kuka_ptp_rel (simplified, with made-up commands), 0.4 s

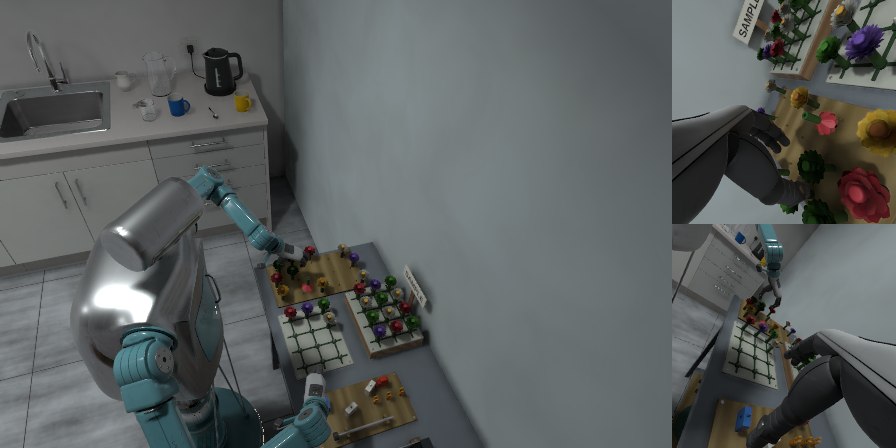R joints 28 49 -29 105 94 -66 -53, 412 -186 193, 5 25 -97, 19 95 26, 96, tips 15 -12 123, 21 106 124, 4 106 125. L joints 10 69 -44 125 10 -66 55, 370 368 98, 1 31 -95, -100 4 0, 54, tips 15 -12 124, 21 -81 126, 4 -82 125. Torso joints 427. Base. Camera 343 -749 1424, 11 70 -70, 99 -9 6

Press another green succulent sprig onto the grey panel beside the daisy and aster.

L: PTP_REL {A1 -0.57, A2 -0.22, A3 -0.21, A4 -0.91, A5 -0.81, A6 1.27, A7 0.27}
L: GRIP(54.2)
